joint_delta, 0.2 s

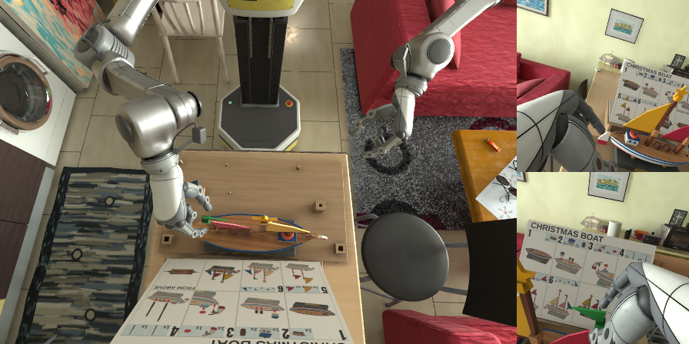R joints 73 39 -47 83 53 -70 69, 838 -106 1196, 12 40 -91, 99 -15 6, 19, tips 15 26 134, 16 75 135, 7 46 79, -11 43 71. L joints 76 91 -87 127 32 -26 134, 646 251 1184, 27 -72 -64, -94 -35 0, 28, tips 14 -20 134, 16 -81 136, 7 -47 80, -11 -44 71. Torso joints 782. Base. Camera 931 9 1767, -33 0 -94, -2 100 0

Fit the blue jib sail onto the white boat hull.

R501500500500501499499501t500500500i500500500m500501501r500500500 L500500500500500500500501t500500500i500500500m500500500r500500500 B500500500
